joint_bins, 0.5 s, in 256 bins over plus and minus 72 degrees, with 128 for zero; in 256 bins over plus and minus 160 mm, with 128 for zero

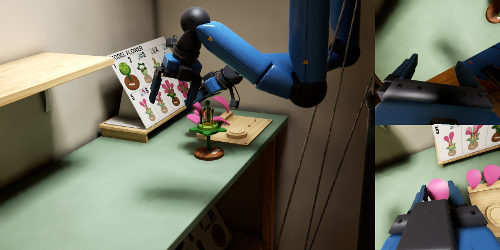R joints -32 -11 103 -31 -46 49, 504 -46 177, 81 7 -58, -1 -99 -13, 53. L joints 9 -9 135 0 -106 125, 412 266 278, 34 5 -94, -68 -68 -28, 94. Torso joints 839. Base. Camera -217 1380 665, 44 -83 -34, -89 -45 -4

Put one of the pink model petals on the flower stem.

128 127 128 127 129 129 117 128 128 128 128 128 128 255 128 128 128 128
